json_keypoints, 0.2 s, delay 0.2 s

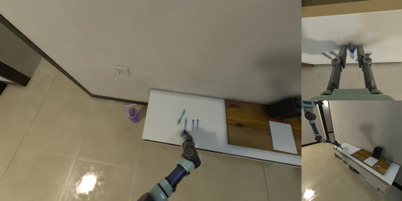R 373 -218 20, 62 -4 -79, 5 100 -1, 24. Base. Camera 255 9 866, 36 6 -93, 16 -99 0
{"arm": {"points": [298.6, -213.8, 113.9, 371.4, -240.3, 19.7, 373.7, -195.9, 19.4]}, "base": [0.0, 0.0, 0.000]}

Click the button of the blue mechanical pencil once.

{"arm": {"points": [298.8, -213.7, 113.1, 372.0, -228.3, 18.6, 373.1, -207.9, 18.5]}}
